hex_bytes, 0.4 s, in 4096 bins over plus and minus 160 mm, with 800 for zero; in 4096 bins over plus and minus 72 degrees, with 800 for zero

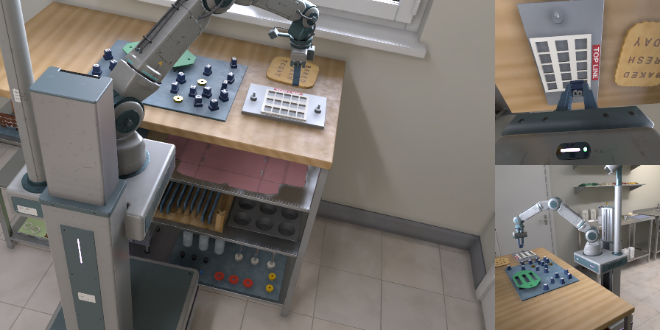R 258 860 1452, 8 100 4, 15 -6 99, 20. Base. Camera 971, 7 65 76, 99 -11 0

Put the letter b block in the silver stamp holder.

6B189B9567FD7F7818FEF800800800
